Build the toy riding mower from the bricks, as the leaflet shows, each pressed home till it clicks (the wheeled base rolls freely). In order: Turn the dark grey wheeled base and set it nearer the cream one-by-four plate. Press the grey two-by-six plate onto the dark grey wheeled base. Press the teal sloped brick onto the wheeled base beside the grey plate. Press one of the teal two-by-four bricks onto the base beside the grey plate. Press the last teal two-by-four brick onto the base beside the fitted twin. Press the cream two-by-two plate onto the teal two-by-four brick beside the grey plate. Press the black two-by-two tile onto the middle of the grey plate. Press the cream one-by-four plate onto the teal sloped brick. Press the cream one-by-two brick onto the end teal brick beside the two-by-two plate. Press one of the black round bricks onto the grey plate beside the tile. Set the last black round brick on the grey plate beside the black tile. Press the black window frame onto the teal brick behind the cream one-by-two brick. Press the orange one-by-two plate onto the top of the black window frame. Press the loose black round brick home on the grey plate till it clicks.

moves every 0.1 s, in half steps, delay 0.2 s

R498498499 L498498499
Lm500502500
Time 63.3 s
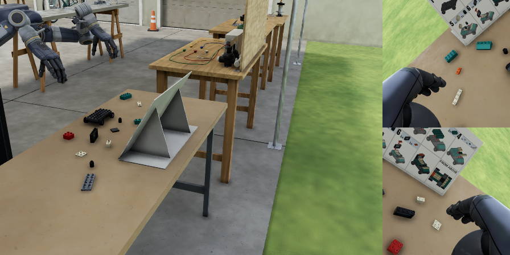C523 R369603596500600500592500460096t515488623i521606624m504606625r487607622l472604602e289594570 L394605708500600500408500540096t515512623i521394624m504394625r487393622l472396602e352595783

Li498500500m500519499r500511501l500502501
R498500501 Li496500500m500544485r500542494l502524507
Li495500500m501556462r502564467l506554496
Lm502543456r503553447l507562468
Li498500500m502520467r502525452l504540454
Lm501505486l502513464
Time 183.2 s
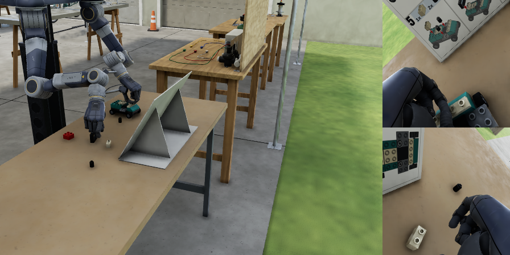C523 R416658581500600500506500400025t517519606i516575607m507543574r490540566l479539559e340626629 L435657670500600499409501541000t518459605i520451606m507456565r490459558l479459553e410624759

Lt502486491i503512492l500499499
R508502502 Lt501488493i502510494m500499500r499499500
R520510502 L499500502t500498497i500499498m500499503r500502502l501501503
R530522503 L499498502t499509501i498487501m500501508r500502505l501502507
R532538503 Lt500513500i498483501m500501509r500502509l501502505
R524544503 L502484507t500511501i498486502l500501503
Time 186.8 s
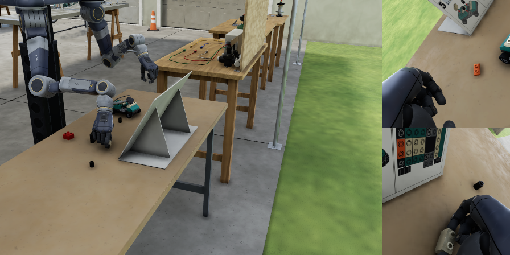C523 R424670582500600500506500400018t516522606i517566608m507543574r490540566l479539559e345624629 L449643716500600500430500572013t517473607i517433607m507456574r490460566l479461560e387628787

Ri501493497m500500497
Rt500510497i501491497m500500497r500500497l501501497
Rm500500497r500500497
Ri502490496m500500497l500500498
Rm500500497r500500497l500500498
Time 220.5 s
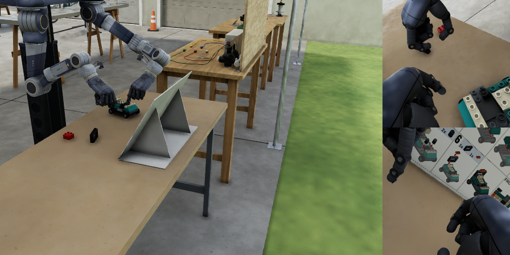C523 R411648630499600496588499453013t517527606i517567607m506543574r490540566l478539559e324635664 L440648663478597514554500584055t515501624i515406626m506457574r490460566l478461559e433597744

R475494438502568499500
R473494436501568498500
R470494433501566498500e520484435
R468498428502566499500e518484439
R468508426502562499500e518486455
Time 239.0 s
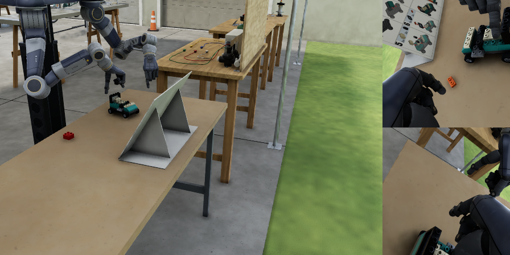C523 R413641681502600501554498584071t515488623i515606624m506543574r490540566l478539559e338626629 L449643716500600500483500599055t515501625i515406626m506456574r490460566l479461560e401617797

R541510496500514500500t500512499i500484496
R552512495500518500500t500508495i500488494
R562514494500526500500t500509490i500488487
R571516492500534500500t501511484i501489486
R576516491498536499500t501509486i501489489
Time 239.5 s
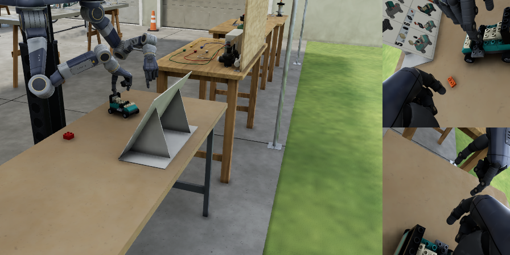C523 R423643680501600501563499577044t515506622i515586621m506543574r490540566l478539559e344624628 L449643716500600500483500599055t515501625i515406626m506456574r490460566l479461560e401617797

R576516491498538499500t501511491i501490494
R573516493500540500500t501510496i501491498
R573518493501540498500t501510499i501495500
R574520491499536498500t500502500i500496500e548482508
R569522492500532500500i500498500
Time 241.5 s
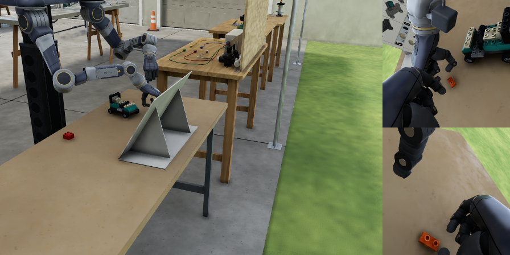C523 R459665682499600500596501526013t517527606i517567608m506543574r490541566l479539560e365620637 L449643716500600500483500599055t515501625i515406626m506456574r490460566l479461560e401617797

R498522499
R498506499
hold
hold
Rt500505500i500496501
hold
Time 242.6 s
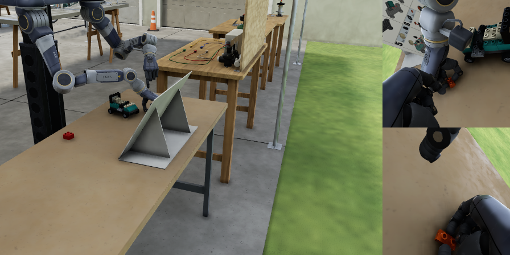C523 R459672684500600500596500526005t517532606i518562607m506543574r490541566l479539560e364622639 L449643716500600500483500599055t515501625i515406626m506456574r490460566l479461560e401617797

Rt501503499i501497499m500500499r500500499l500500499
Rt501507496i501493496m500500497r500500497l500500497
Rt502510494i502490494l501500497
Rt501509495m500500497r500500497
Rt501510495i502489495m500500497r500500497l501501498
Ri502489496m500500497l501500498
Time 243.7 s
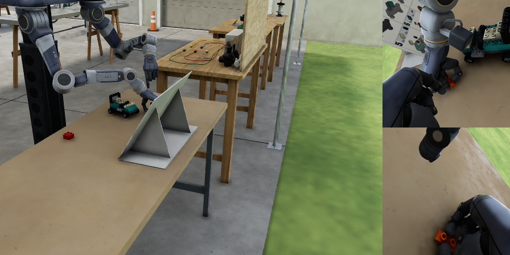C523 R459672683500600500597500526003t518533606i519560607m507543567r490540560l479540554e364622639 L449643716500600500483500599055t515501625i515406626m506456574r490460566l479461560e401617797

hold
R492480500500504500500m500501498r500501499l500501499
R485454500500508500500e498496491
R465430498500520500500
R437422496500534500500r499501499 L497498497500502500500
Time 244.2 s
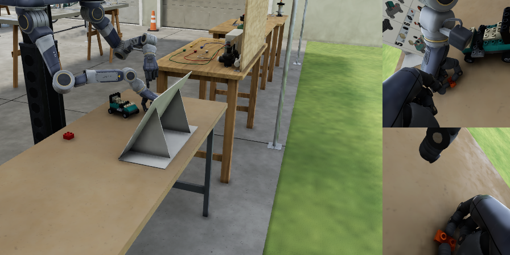C523 R458671684500600500597500525003t518533606i519560608m507544564r490541557l478541552e363622639 L449643716500600500483500599055t515501625i515406626m506456574r490460566l479461560e401617797

R410428494502548501500 L492498477499506502500
R397436494502558501500 L489496455499512504500
R391446494502562501500 L484496428500524508500
R389452494501560502500 L482496409501534511500
R389458496501554502500e456520535 L479496396502544515500e593458426
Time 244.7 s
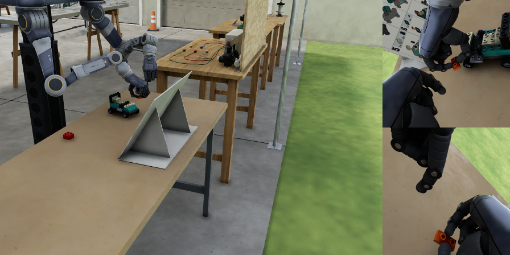C523 R440652682501600502600499490004t518533606i519559608m507544563r490542556l478542551e352628642 L448642711498600499488500599055t515501625i515406626m506456574r490460566l479461560e405616795

R393468495499546502500e453516532 L478496391501548517500e591452406
R422498495499532502500e444514533 L478496391503550518500e578450386
R455524497499518502500e441512537 L477496391504550516500e562450370
R477522499e461506524 L477502395504544514500e540454366
R492508500e488502507 L478514406503534509500e518460372
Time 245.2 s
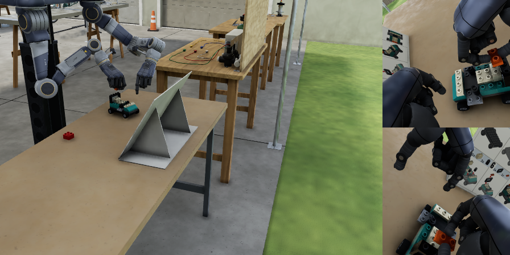C523 R414644681502600503585499448004t518533606i519559608m507544563r490542556l478542551e336634653 L443642684484599506528499596055t515501625i515406626m506456574r490460566l479461560e429605773

Re501500498 L485530439502522507500
R498500501 L492538472501510502500
L497526495500504500500
L499510502
hold
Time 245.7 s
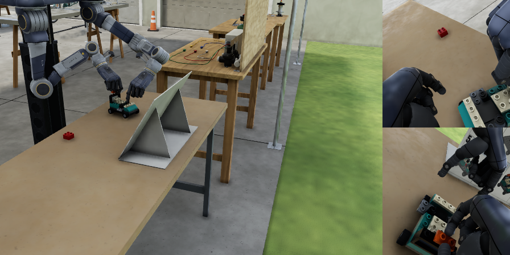C523 R411647680502600502584500445004t518533606i519559608m507544563r490542556l478542551e331634656 L439647664478597514554500584055t515501625i515406626m506456574r490460566l479461560e433597746

hold
L487504509
L475512515500498500500
L470526518
L473538519
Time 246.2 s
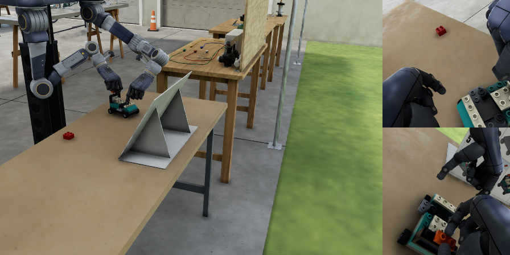C523 R411647681501600502584500445004t518533606i519559608m507544563r490542556l478542551e331634656 L438649664479597514554500584055t515501625i515406626m506456574r490460566l479461560e433598746

L484542512
L494536505
L498520501
hold
hold
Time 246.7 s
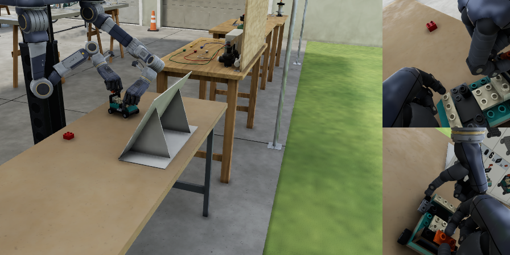C523 R411647681501600502584500445004t518533606i519559608m507544563r490542556l478542551e331634656 L433658668478597514554500584055t515501625i515406626m506456574r490460566l479461560e429604750

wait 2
Lt500496500i500504500
hold
Lt500496500i500504500
Lt500496500i500504500
Lt500496500i500504500
Lt500496500i500504500
Lt500496500i500505500
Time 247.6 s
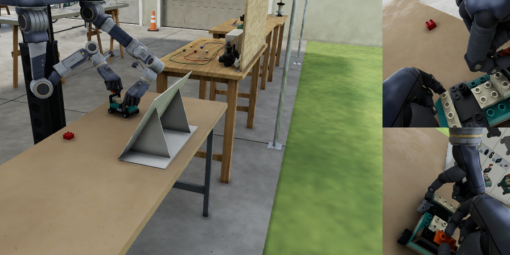C523 R411647681501600502584500445004t518533606i519559608m507544563r490542556l478542551e331634656 L433659668478597514554500584047t515496625i515412626m506456574r490460566l479461560e429605750

Li500505500
Lt500497500i499500500
Lt500501500i500501500
Lt500492500i500509500m500500499r500500499l500500499
Lt501484499i502518499m500500497r500500497l501500497
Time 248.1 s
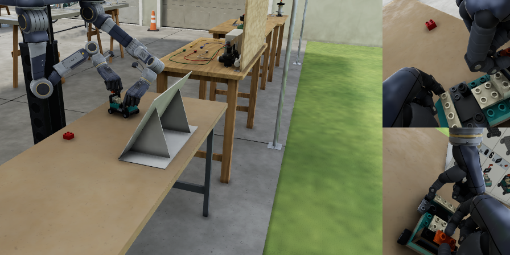C523 R411647681501600502584500445004t518533606i519559608m507544563r490542556l478542551e331634656 L433659668478597514554500584041t515492625i515415626m506456574r490460566l479461560e429605750

Lt501478498i502522497
Lm500500497r500500497
Lt501477497i502522496m500500497r500500497l501500497
Lm500500497
Lm500500497r500500497
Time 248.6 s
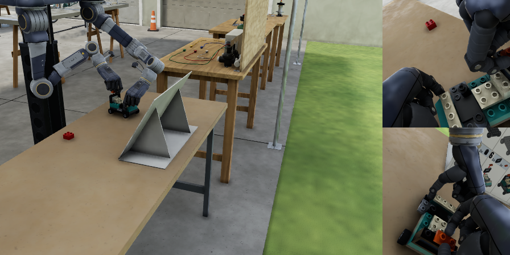C523 R411647681501600502584500445004t518533606i519559608m507544563r490542556l478542551e331634656 L433659668478597514554500584039t515491625i515418626m506456571r490460563l479461557e429605750

Lm500500497r500500497l500500498
hold
R500500500501500498500 Lm500500497r500499497l500499498
R500502500499500496500
R500504500499498496500 Lm500500497l500499499
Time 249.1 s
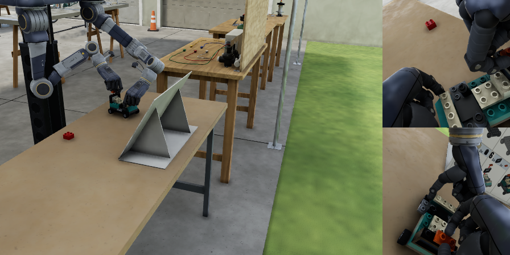C523 R411647681502600502584500445004t518533606i519559608m507544563r490542556l478542551e331634656 L433659668478597514554500584038t515490625i515418625m506456566r491460559l479461553e429605750

R498506501
R498508501 Lm500499498r499499499l500499499
R498512499
R500510500
hold
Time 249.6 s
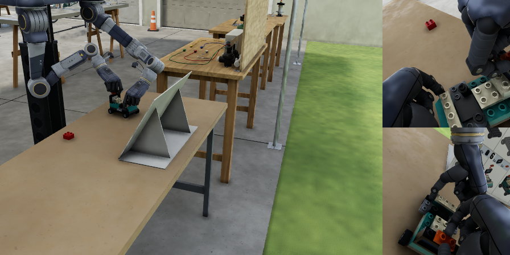C523 R412648681504600502584498446004t518533606i519559608m507544563r490542556l478542551e327635659 L433659668478597514554500584039t515490625i515418625m506456563r490459557l479459552e429605750

Lr500498499l500499500
hold
hold
R498506501
R499510502
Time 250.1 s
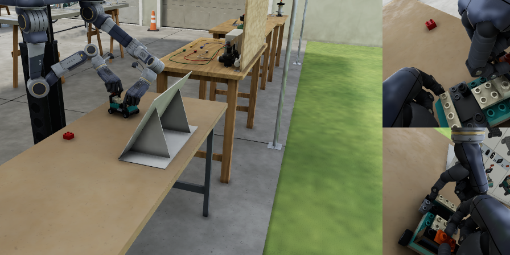C523 R412649681504600502584498446004t518533606i519559608m507544563r490542556l478542551e326635660 L433659668478597514554500584039t515490625i515418625m506455562r490457556l478458551e429605750

R500512500
R498514499
L498500501
hold
hold
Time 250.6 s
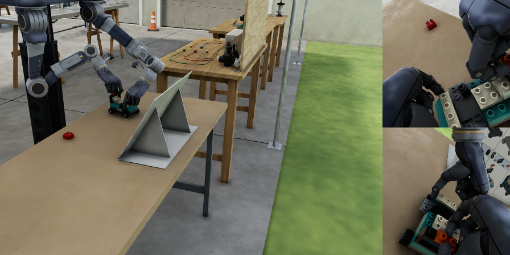C523 R412650681505600502584497446004t518533605i519560607m507544563r490542556l478542551e324635662 L433659668478597514554500584039t514490625i515417625m506455562r490457556l478458551e429605750

hold
hold
R499506502t501510496i502489494m500501500l500500499
R499500502500500500500
R499500502501500498500 Lt503478497
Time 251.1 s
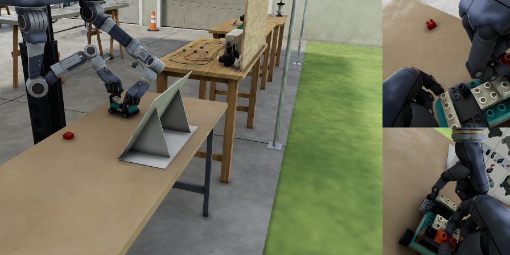C523 R412650681504600502584497446004t518533605i519560607m507545563r490542556l478542551e324635662 L433659668478597514554500584039t514490624i515417625m506455562r490457556l478458551e429605750

hold
hold
hold
hold
hold
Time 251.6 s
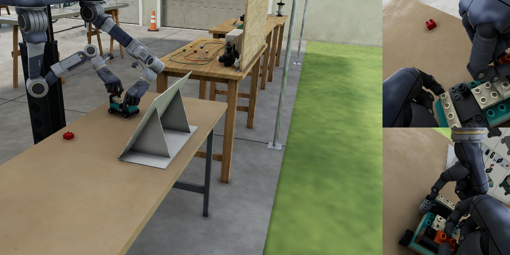C523 R412650681505600502584497446004t518533606i521559608m507545563r490543556l478542551e324635662 L433659668478597514554500584039t515490624i515418625m506455562r490457556l478458551e429605750

Rt501505498i500494497 Lt501489499i500511499
R499502502500498500500t500500499i500499500 Lt500499500i500500501
R499500502t500498500i500501500 L498498501t500501500i500498500
Rt500496501i500503500 L499492502t500502500i500497500
R499498502t500496500i500504500 L499474502t500503500i500497500
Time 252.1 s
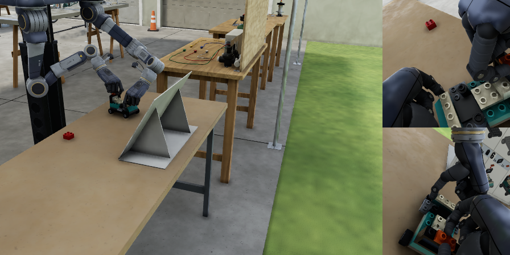C523 R412650681505600503584497446004t518533606i521560608m507545563r490543556l478542551e324635662 L433659668478597514554500584041t515492624i515416626m506455562r490457556l478458551e429605750

R498496501t500495501i499506500m500499503r500499502l500499501 L500452506499496498500t500508500i500492500m500501503r500501502l500501501e514486517
R498480501500494500500t499497500i498505500m500499506r501497503l501498505 L509444534497486495500t500506500m500501507r500502505l501502505
R501464498500486500500i498503500r500498506l501499504 L520446566496474493500i500495500m500501509r500501504l500501503
R507462492498466501500i498501500m500500506r500499504l501498504 L527464592495462490500r500502506l501502506
R513470483498448501500m500500505r500500503l501499504 L531480603494454486500m500500505r500501505e452536625
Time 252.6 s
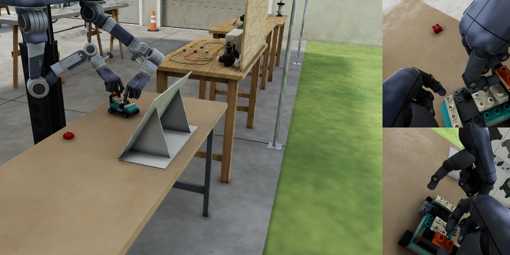C523 R412647681505600503586497449013t517527606i519566608m507544567r490540558l478540553e325635661 L435649672480597511548500588051t514499624i515408625m506456567r490458559l478460554e431603756

R517482478499440502500i499500500m500499505r500500502l501499504 L532488608495448482500e435536620
R518490474498436501500r500500502l500501503 L532490608497446482500m500500502l500500502
R519494472498434501500r500500502l500500502 L531490603499450483500r500500502
R518498474498434499500r500500502e525496457 L529490597500458485500
R518502476498436499500r500500502 L524492580503470489500
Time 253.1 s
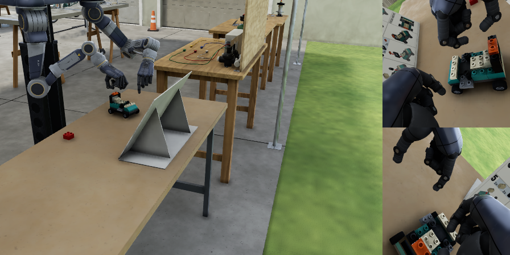C523 R416641676501600502600499498013t517527606i518567608m507543574r490540563l479539559e327635659 L444644700493600499503501600052t515499624i515407626m506457574r490459565l479461559e415613787

R518506476498436499500r500500502 L518494560504482493500
R517512478498436499500 L509498532503492497500
R516520480498440499500
R510528486500454500500
R502530492500472500500
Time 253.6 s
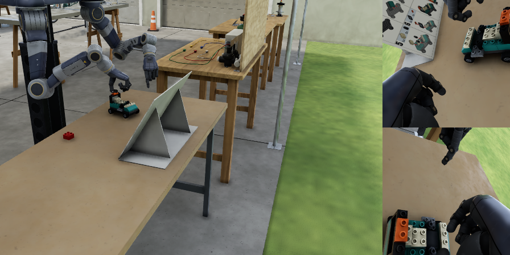C523 R422643669500600500584500555013t517527606i518567608m507543574r490540566l479539560e336632645 L449643716500600500483500599052t514499624i515407626m506457574r490459566l478461559e401618797

R498520499500488500500
hold
hold
hold
R499500498t500504500i500496500
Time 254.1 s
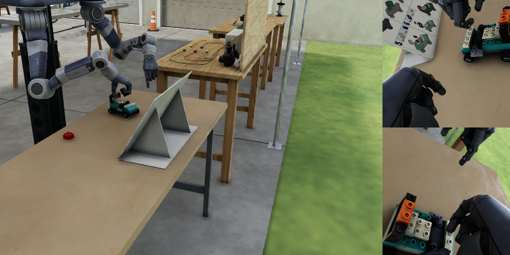C523 R423648668500600500572500569013t517527606i518567608m507543574r490540566l479539560e338631641 L449643716500600500483500599052t514499624i515407626m506457574r490459566l478461559e401618797

Rt500505500i500495500
R497498497
Ri501495500
Rt501502500i501495500
Ri501495500
Rt500502500i500495500
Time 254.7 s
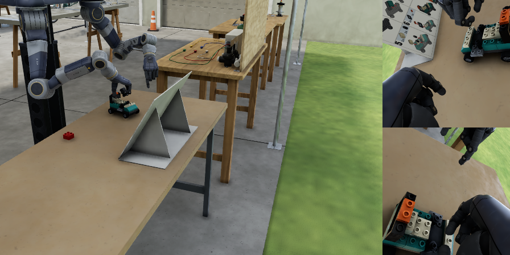C523 R423648667500600500573500569006t517532606i518562608m507543574r490540566l479539560e338631641 L449643716500600500483500599052t514499624i515407626m506457574r490459566l478461559e401618797

Rt500503500i500495500
Rt500504500i501495500
R498504501i501495500
R498528501t500503500
R498552499t500503500
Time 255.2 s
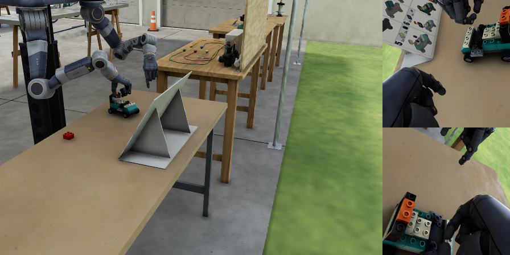C523 R423648667500600500573500569000t518535606i519554608m507543574r490540566l479539560e338631641 L449643716500600500483500599052t514499624i515407626m506457574r490459566l478461559e401618797

R498544499t500504500
R498524499t500504500
R498514499t500505500
R498516499t501507495i501492495m500500499r500500499l500500499
R498516499t502515490i503485489m500500497r500500497l501500497
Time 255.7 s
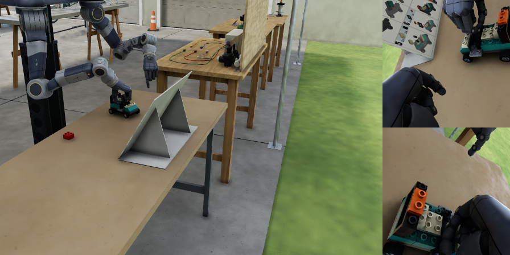C523 R423656667500600500573500569000t518539606i520551608m507543574r490540566l479539560e335632645 L449643716500600500483500599052t514499624i515407626m506457574r490459566l478461559e401618797

Rt504520485i504480484
R498506501t504520487i503481487m500500497r500500497l501501497
R496500501m500500497r500500497l501501497
R496500499i504481486m500500497
Rt504521485m500500497r500500497l500500498
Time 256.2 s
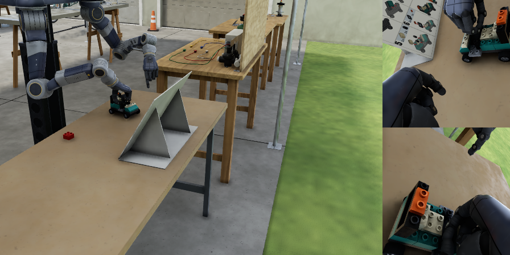C523 R423657667501600500573500569000t517541605i520550606m507543571r490540563l479539557e335632645 L449643716500600500483500599052t514499624i515407626m506457574r490459566l478461559e401618797

Rm500500497r500500497l500500498
Rm500500497l500500498 L498498499
Rm500500497r500501498l500501498
hold
R498500499t504516490i503487490m499500500r500501500l500500501
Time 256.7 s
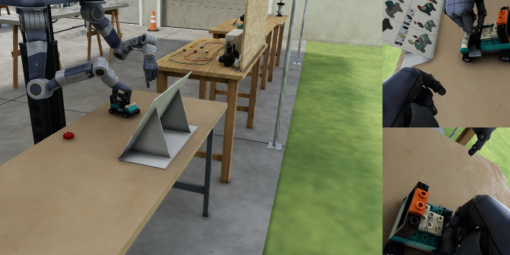C523 R423657667500600500573500569000t517541605i520550607m507543566r490540559l479540553e335633645 L449643716500600500483500599052t514499624i515407626m506457574r490459566l478461559e401618797

R498498499t502503498i500502497m500500505r500500503l501499504
R498496499t501489500i498515500r499502506l500499507
R498492499t501487501i498517501r500500507
R498484501t500486503i498514502m500500502
R498476501t500493501m499500505r500499503
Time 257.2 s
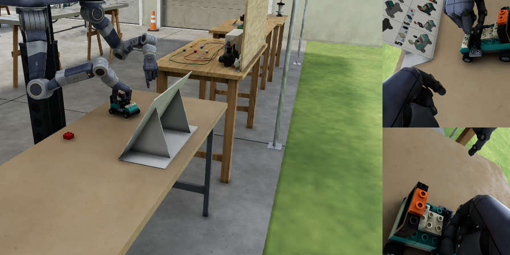C523 R423656667500600500573500569000t518537605i519557606m507543569r490541562l479539557e335632645 L449643716500600500483500599052t514499624i515407626m506457574r490459566l478461559e401618797

R498472499
R498472499
R498480499
hold
R498498501
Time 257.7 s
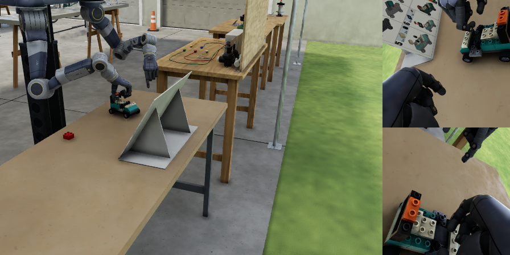C523 R423650667500600500573500569013t518527606i517568608m506543574r490540566l478539559e337632642 L449643716500600500483500599052t514499624i515407626m506457574r490459566l478461559e401618797

hold
R496498499t499497500i499502500
R483486488500502500500t497489501i498510500
R463468476500504500500t496485509i498513507
R440448463501510498500t498486509i499512508
R421434451500514500500i499508507e465506519
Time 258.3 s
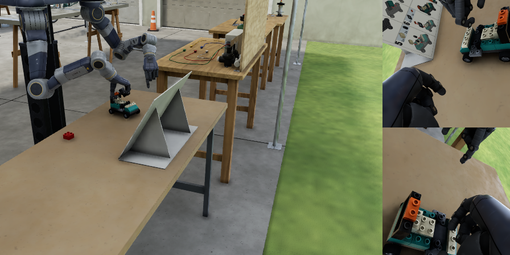C523 R421648666500600500573500568022t516521607i516573608m506543574r490540566l478539559e337632642 L449643716500600500483500599052t514499624i515407626m506457574r490459566l478461559e401618797

R412426444500518500500e473504513
R410426444499518502500e482502503
R423438452499514502500
R442452464499508502500
R466472479
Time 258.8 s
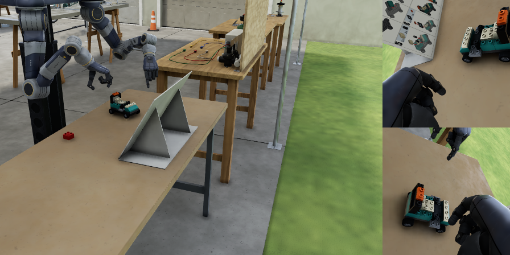C523 R400630652501600500582499557039t515509616i515584616m506543574r490540566l478539559e329633647 L449643716500600500483500599052t514499624i515407626m506457574r490459566l478461559e401618797

R486490492
hold
hold
hold
hold
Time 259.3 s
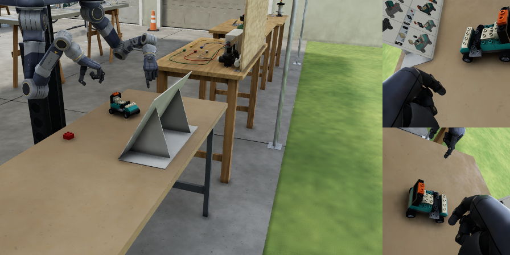C523 R394625648500600500583500555039t515510616i515584616m506543574r490540566l478539559e328633645 L449643716500600500483500599052t514499624i515407626m506457574r490459566l478461559e401618797

hold
hold
hold
hold
hold
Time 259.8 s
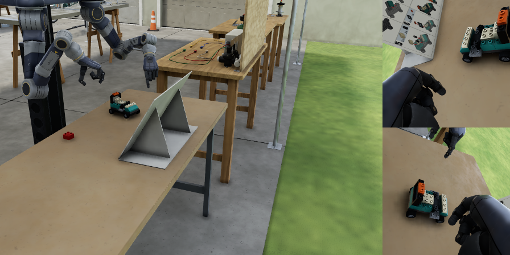C523 R394625648500600500583500555039t515510616i515584616m506543574r490540566l478539559e329633645 L449643716500600500483500599052t514499624i515407626m506457574r490459566l478461559e401618797

done
